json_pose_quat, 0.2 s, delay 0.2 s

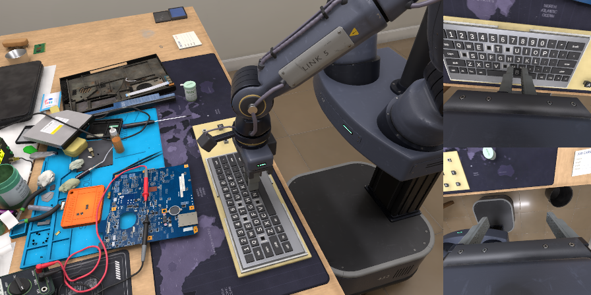R 392 -317 305, 0 0 -100, 0 -100 0, 110. L 486 188 61, 0 0 -100, 0 -100 0, 14. Base. Camera 634 619 596, -15 -71 -69, -97 26 -6
{"right": {"position": [0.392, -0.317, 0.305], "rotation": [0.001, -1.000, 0.000, 0.001], "gripper": 0.110}, "left": {"position": [0.486, 0.188, 0.061], "rotation": [0.000, 1.000, -0.001, -0.001], "gripper": 0.014}, "base": [0.000, 0.000, 0.000]}

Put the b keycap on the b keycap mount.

{"right": {"rotation": [0.000, -1.000, 0.000, 0.000]}, "left": {"position": [0.480, 0.215, 0.048], "rotation": [-0.002, 1.000, -0.001, -0.002], "gripper": 0.000}}
